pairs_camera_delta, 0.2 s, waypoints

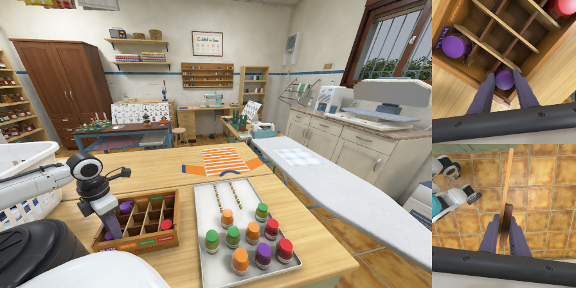R 402 275 -5, 0 91 41, 100 -1 1, 19. L -342 293 482, 0 91 42, 83 23 -51, 38. Base. Head 46 25. Camera 544, 0 -91 -42

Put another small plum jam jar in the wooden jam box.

R: position x=+0 y=+0 z=+0 grip=-19 | L: grip=+15 | base forward=+0 left=+0 turn_left=+0.0 | head pan=-0.1 tilt=+0.1
